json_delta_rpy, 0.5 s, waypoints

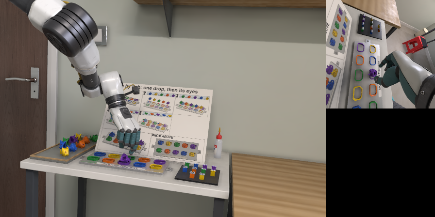R 204 -568 66, 16 12 -98, -61 -77 -19, 19, tips 15 23 124, 15 71 126, 7 43 74, -10 40 66, -21 39 59. Base. Camera -756 -734 336, 99 5 -13, 6 -100 6

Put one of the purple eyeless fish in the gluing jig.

{"arm": {"position": {"x": 3.4, "y": -0.3, "z": -18.9}, "rotation": {"roll": 2.6, "pitch": -14.7, "yaw": -1.3}, "grip": 0.19, "thumb": {"thumb_x": -0.3, "thumb_y": -0.8, "thumb_z": 0.0}, "index": {"index_x": -0.1, "index_y": -0.3, "index_z": 0.0}, "middle": {"middle_x": 0.0, "middle_y": 0.1, "middle_z": 0.2}, "ring": {"ring_x": -0.1, "ring_y": 0.1, "ring_z": -0.6}, "little": {"little_x": 0.4, "little_y": 0.0, "little_z": -0.3}}, "base": {"forward": -0.1, "left": -0.2, "turn_left": 0.0}}
